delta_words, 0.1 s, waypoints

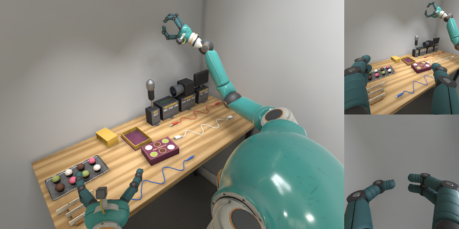R -45 148 1070, -86 -43 27, 31 -86 -41, 24, tips 0 -21 130, 12 20 131, -12 20 131. L -168 412 363, -21 7 98, 98 8 20, 126, tips 0 75 145, 12 -74 147, -12 -74 147. Base. Camera 669, -1 53 85, 100 2 0

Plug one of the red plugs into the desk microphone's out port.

R right 14 down 48 near 24 tipaway 20 cw 5 tipright 26 open 1t500500500i500500500m500500500 L right 0 tipaway 0 B500500500
